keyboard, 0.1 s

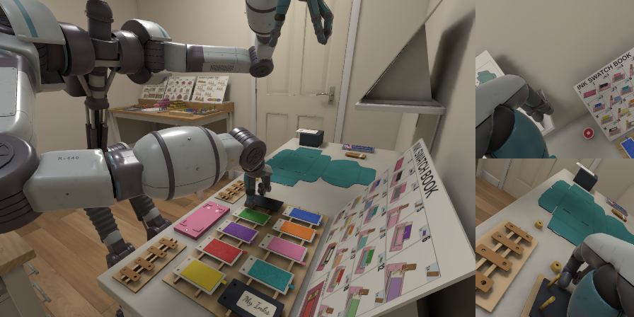R 58 396 647, 0 100 1, 54 -1 84, 30, tips 24 23 136, 24 93 136, 8 55 85. L 168 -84 718, 0 100 0, -84 0 54, 119, tips 22 14 152, 30 -130 154, 6 -130 154. Base. Camera 412, -1 36 93, 100 2 0

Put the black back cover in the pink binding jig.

R> a4 r9 s1 e4 x15
